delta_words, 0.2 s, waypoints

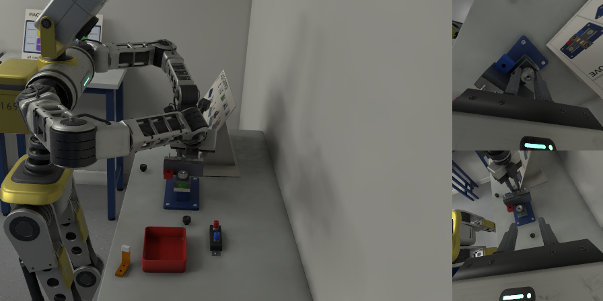R -36 572 1222, 3 67 74, 100 0 -4, 44. L -74 713 1480, 0 100 0, 83 0 56, 27. Base. Camera 821, 4 42 91, 100 -8 0

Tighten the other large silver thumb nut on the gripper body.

L right 0 open 15 B500500500
